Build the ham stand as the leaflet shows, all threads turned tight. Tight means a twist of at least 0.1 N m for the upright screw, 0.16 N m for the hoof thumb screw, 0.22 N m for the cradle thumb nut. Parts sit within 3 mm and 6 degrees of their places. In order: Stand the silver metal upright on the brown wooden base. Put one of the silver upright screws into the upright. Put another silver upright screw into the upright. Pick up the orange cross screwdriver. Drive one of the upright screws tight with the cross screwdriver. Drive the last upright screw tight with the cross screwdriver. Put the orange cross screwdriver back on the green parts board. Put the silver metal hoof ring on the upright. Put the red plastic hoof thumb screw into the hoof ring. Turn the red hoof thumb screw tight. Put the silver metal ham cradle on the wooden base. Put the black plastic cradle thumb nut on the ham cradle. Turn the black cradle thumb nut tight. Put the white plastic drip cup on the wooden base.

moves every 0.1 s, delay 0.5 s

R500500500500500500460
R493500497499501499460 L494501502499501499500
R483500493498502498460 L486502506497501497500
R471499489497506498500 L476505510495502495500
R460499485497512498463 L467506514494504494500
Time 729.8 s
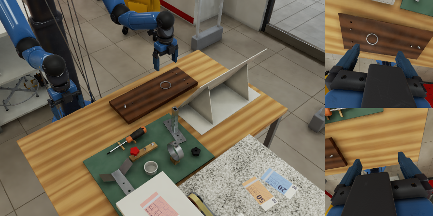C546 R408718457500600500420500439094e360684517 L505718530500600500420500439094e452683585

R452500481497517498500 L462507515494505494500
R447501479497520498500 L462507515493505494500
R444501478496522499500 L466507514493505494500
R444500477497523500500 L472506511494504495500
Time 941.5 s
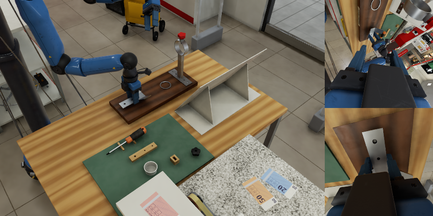C546 R465756511500600500439500580040e387708523 L488699580499563422555435447062e410676626

R500504500
R500503500
R499502500
hold
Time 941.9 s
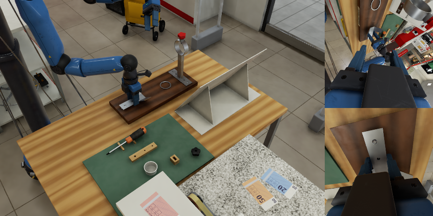C546 R465759511500600500439500580040e387709523 L488699580499563422555435447062e410676626

hold
R500500500500500500520 L491501508503498498500
R500498500 L483503517507496496500
R499492501 L477504525512493493500
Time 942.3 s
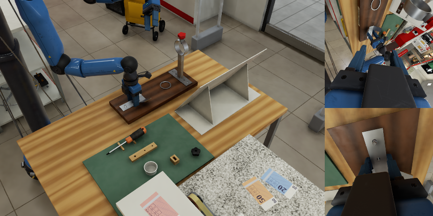C546 R465761510500600500439500580040e386709523 L488699580499563422555435447062e410676626

R500483500500500499522 L474504530516491490500
R502474494499499498500 L472505532519489489500
R504467486498496497500 L472505533520489489500
R497460480496490492500 L471505534520489489500
R488454476493483488500 L472505534520488489500
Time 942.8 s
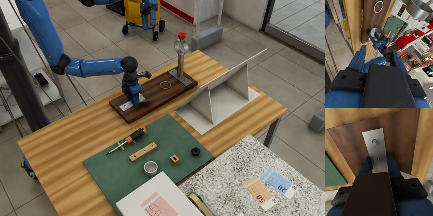C546 R465760510500600500439500580043e386709523 L484700585506568427554437445062e401685627

R484452474489480487500 L471504534521488488500
R488453472486479488500 L470502535521489488500
R505457468485478494500 L473502532518490490500
R524461463484477500500 L477502528515492492500
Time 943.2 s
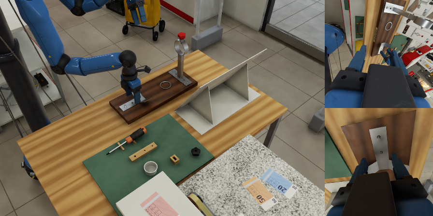C546 R466747506505600498436505576062e386709522 L471702600530583452554444437062e384698627

R537466461485477503500 L483502522510495495500
R542471463486478504500 L488503515505497498500
R544472464486478504500 L493502508
R544472465486478504500
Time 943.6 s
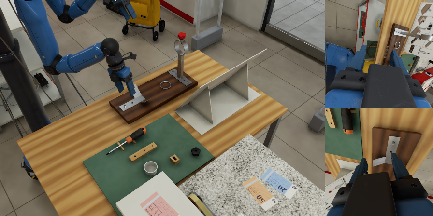C546 R461726495526596486419529550062e381709522 L458703615551584485556454431062e365706626

R545474466487477505500
R546476467488477507500
R547477467491477509500
R548479468493476510500
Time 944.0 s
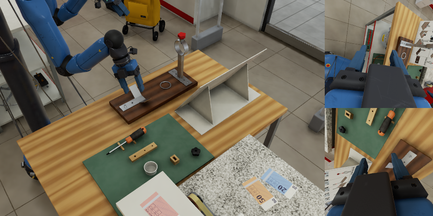C546 R477712478529592474406532512062e403704514 L451704624558582499558458430062e356708626

R547480470495476511500
R545481472498476513500
R543481473499478510500
R541482475500480505500
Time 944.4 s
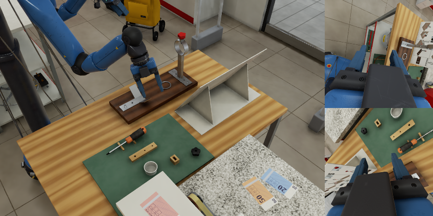C546 R497700462530590468406521473062e423693504 L451704624558582499558458430062e356708626

R535485479500485502500
R530488483499491500500
R524491486499496499500
R519493489500498499500
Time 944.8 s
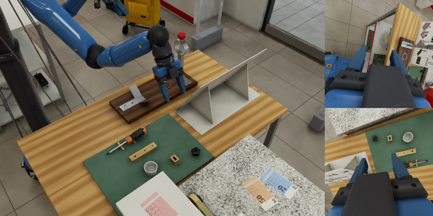C546 R518691448523594473420502440062e442671492 L451704624558582499558458430062e356708626

R511496494
hold
hold
hold
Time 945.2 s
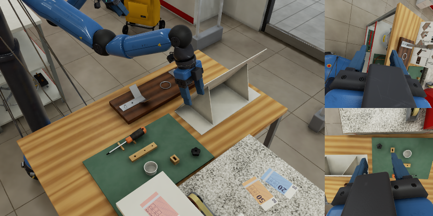C546 R532685438524594477433499425062e450651486 L451704624558582499558458430062e356708626

hold
L500500501
L500499501
hold
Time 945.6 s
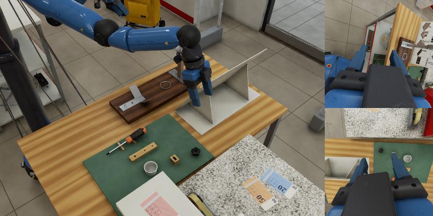C546 R536684436525594478434499425062e452646485 L451704624558582499558458430062e356708626

hold
R500500500 L500500500
R500502500 L500502500
R500505500e500507501 L500505500e500505500
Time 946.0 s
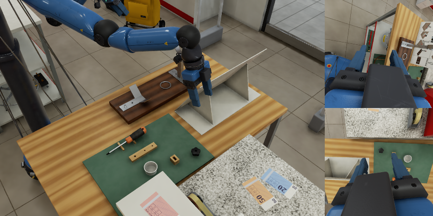C546 R536684436525594478434500425062e452646485 L451704625558582499558458430062e356708626

R499509500e500512500 L499509500e501510500
R500513500e500515500 L500513500e501514500
R500516500e500518500 L500517500e501517500
R500521500e500522501 L500521500e500520500
R500524500e499523501 L500524500e498521500
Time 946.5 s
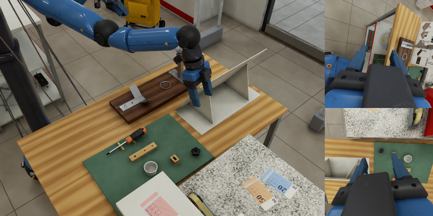C546 R536685436525594478434500425062e452647485 L451705625558582499558458430062e356709626

R500525500e499523501 L500525500e497521500
R500524500e499523501 L499524500e498521500
R500521500e500522500 L499521500e500521500
R500521500e500522500 L500521500e500521500
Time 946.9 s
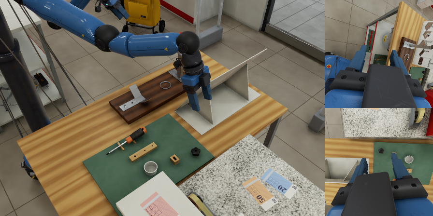C546 R536692436525594478434500425062e452655485 L451712625557582499558458430062e356716626

R500520500e500522500 L500521500e500520500
R499521500e500522500 L500521500e500520500
R499519500e500521500 L499520500e501520500
R500519500e500521500 L499520500e500520500
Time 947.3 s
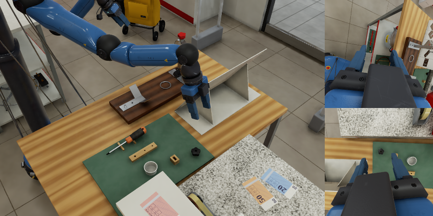C546 R536703436525594478434500425062e451665485 L451723625558582499558458430062e355726626

R500519500e500521500 L500519501e501520500
R500520500e500521500 L500520501e501520500
R500521500e500522500 L500521500e500521500
R500522500e500522500 L500522500e500521500
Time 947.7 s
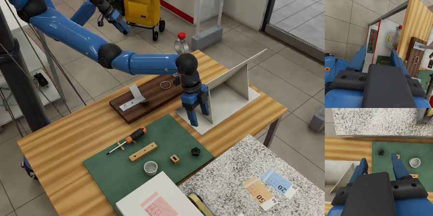C546 R536713436525594478434500425062e451675485 L451733625558582499558458430062e355736626

R500520500e500522500 L500520500e501520500
R500519500e500521500 L499519500e501520500
R500519500e500521500 L499520500e500520500
R500521500e500522500 L500522500e499520500
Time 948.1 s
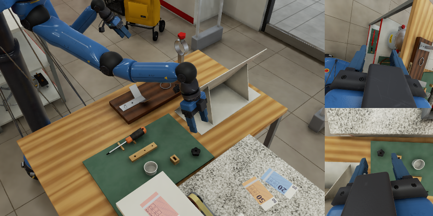C546 R536722436525594478434500425062e451684485 L451742625558582499558458430062e355745626

R500521500e500522500 L500521500e500520500
R499521500e500522500 L500520500e500520500
R499519500e500521500 L500518500e501520500
R500519500e500521500 L500519500e501520500
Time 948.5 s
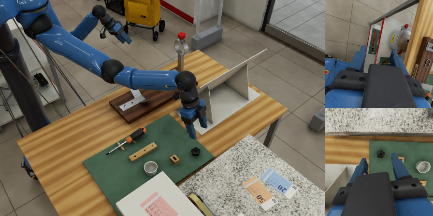C546 R536731436525594478434500425062e452693485 L451751625557582499558458430062e355754626

R500520500e500521500 L499521500e500521500
R500520500e500522500 L500521500e500521500
R500519500e500521500 L500519500e502521500
R500515500e501520500 L500515500e504520500
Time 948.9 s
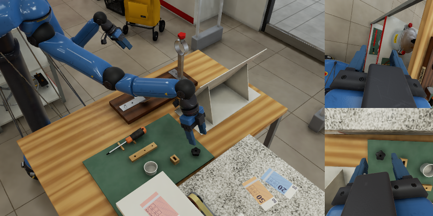C546 R536741436525594478434500425062e451703485 L451761625558582499558458430062e355764626

R500510500e500515500 L500510500e504515500
R500506500e500508500 L500506500e501508500
L499503500
hold
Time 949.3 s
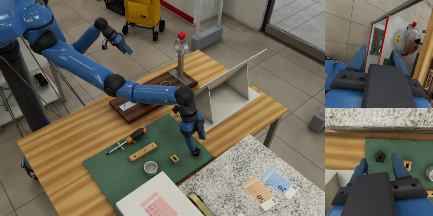C546 R536750436525594478434500425062e452712485 L451770625558582499558458430062e355773626

hold
hold
R500509499500501499500
R500516499
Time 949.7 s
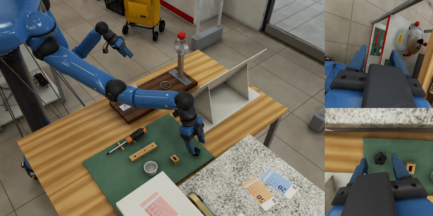C546 R536754436525594478434500425062e452716485 L451774625558582499558458430062e356778626

R500517499
R501516499
R500513500
R500509500
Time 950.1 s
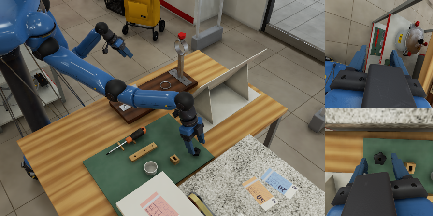C546 R536754436525594477434500425062e451717485 L451774625558582499558458430062e356778626

L500500500
R499501500
R500499500500500500460
R500500500500500500460
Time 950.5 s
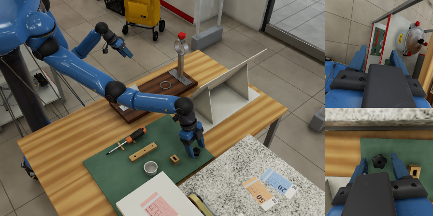C546 R536762436526594477434500425062e451719485 L451774625558582499558458430062e356778626

R500499500500500500460
hold
R500500500500500500460
R500500500500500500460
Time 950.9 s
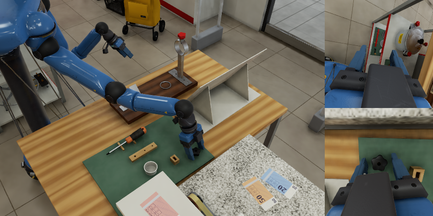C546 R536764436526594477434500425062e451719485 L451774625558582499558458430062e356778626

hold
hold
hold
hold
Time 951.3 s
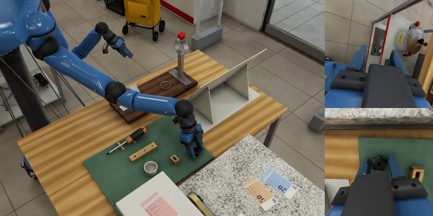C546 R536763436526594477434500425038e451719485 L451774625558582499558458430062e356778626

hold
R499499500 L500499500
R499496500e499499501 L500496500e501496500
R500491500e500493501 L500491500e500491500
R500487500e500487501 L500487500e500487500
R500483501e500484501 L499484500e499483500
R500479501e500481501 L499480500e500481500
R499476500e500480500 L500477500e503480500
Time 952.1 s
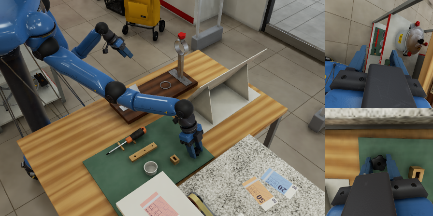C546 R536763436526594477434500425037e451719485 L451774625557582499558458430062e356777626

R499476500e500480500 L500476500e504480500
R500479500e500480500 L500479500e501480500
R500479500e500480500 L500480500e500480500
R500479500e500481500 L499480500e500480500
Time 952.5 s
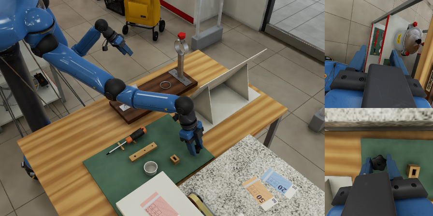C546 R536757436526594477434500425037e451712485 L451767625558582499558458430062e356770626

R500481500e500481500 L499481501e500481500
R500483500e500482500 L500483501e499481500
R499481500e500482500 L500481500e500480500
R499480500e500481500 L500480500e500480500
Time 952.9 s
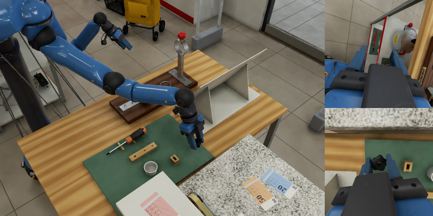C546 R536747436526594477434500425037e451702485 L451757625558582499558458430062e357761626

R500479500e500480500 L500479500e500480500
R500480500e500481500 L499480500e500480500
R500481500e500482500 L499481500e499481500
R500481500e500482500 L500482500e499481500
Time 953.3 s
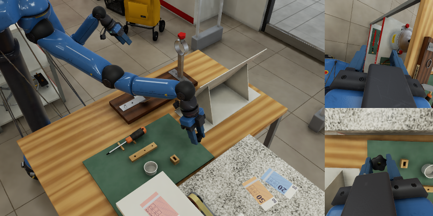C546 R536738436526594477434500425037e451694485 L451749625557582499558458430062e357752626

R500481500e500482500 L500482500e499481500
R499481500e500482500 L500482500e499481500
R499480500e500481500 L500480500e500480500
R500479500e500480500 L499479500e501480500
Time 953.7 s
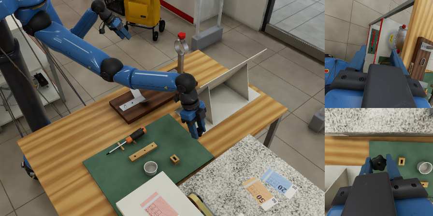C546 R536729436526594477434500425037e451685485 L451739625558582499558458430062e357744626

R500480500e500481500 L499480500e500481500
R500481500e500482501 L500481500e500481500
R500482500e500482501 L500482500e499481500
R500482500e500482501 L500482500e499481500
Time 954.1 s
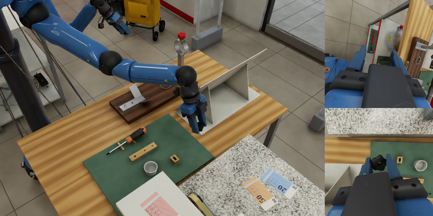C546 R536721436526594477434500425037e451677485 L451731625557582499558458430062e357735626

R499480500e500482501 L500481500e500481500
R499480500e500482500 L500480500e500481500
R500481500e500481500 L499481500e500481500
R500481500e500482501 L499482500e499481500
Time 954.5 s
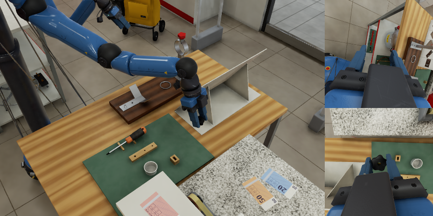C546 R536712436526594477434500425037e451668485 L451722625558582499558458430062e357726626

R500481500e500482501 L500482500e500481500
R500482500e500482501 L500483500e499481500
R500485500e499483501 L500485500e497481500
R499490500e499487501 L499490500e496485500
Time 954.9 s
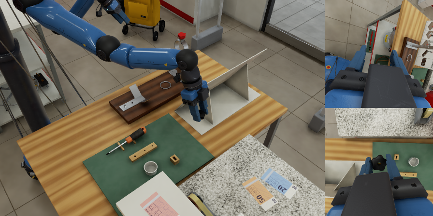C546 R536704436526594477434500425037e451659485 L451714625558582499558458430062e357718626

R499495500e499494501 L499495501e498492500
hold
hold
hold
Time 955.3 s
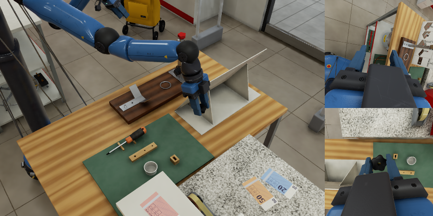C546 R536695436526594477434500425037e451651485 L451706625557582499558458430062e357710626

hold
hold
R492504507500499500500
R483510514500496500500
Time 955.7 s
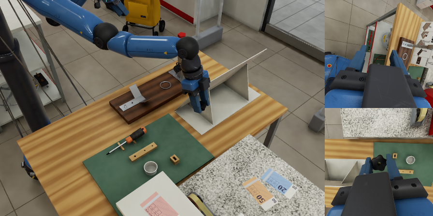C546 R536694436526594477434500425037e451650485 L451705625557582499558459430062e356708626

R475517520500489500500 L500499500
R470520526500482500500
R464524531500475500500
R460527534500470501500
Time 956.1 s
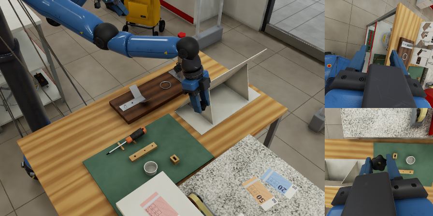C546 R535694437526594478434500425037e450653486 L451704625558582499558458430062e356708626

R459528536500468501500
R459528537500467501500
R458528537501467501500
R458528536501467500500
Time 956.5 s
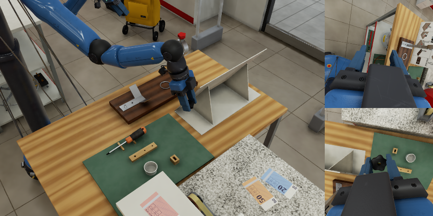C546 R522703448531594484456500410037e437676492 L451704625557582499558458430062e356708626

R458528536500468500500
R457528536500468501500
R456528536501467501500
R456528536501467501500
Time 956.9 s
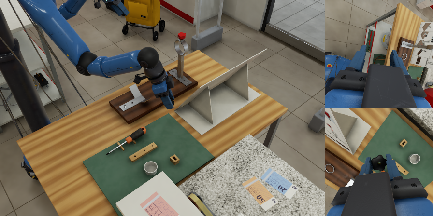C546 R504716464534594501504499400037e420693499 L451704625558582499558458430062e356708626

R456528536500467500500
R458527535500468500500
R461526532500472501500
R465525527500476501500
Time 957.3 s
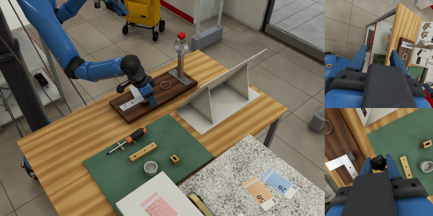C546 R486728480530594517550500414037e404703507 L451704625558582499558458430062e356708626

R472522522501484500500
R478519517501491500500
R485517511
R491514507500499500500
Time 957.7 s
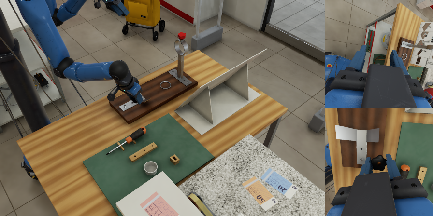C546 R468740496518594528585499447037e390708516 L451704625558582499558458430062e356708626

R496508503
R499503501
R500500500
hold
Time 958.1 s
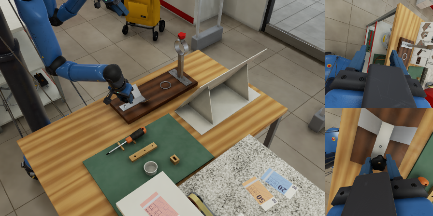C546 R458749504513594532592500462037e380709521 L451704625558582499558458430062e356708626

hold
hold
R500499499
hold
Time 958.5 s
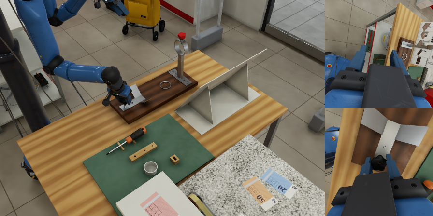C546 R457752505513594531592500462037e379709522 L451704625558582499558458430062e356708626

hold
R500499500
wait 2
R499501500
R499503499
R499504499500500501500
R499504500
R500505500
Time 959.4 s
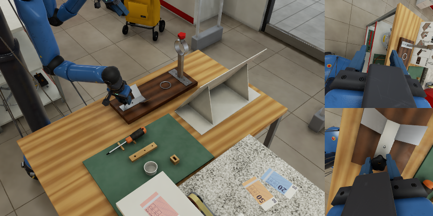C546 R457751505513594531592500462037e379709522 L451704625558582499558458430062e356708626

R500505500
R499504500
R499504500
R500504500
